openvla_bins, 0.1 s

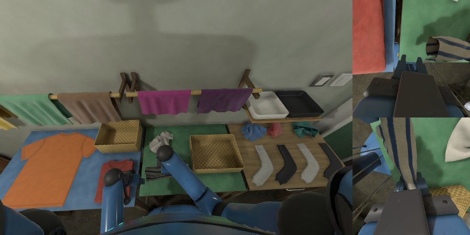R -51 295 762, -1 62 78, -5 -78 62, 30. L -201 354 744, 25 48 84, 97 -17 -19, 29. Base. Head -3 52. Camera 1684, 0 -62 -78

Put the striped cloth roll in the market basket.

132 125 129 128 128 128 75 128 128 128 128 128 128 78 128 128 128 128 128
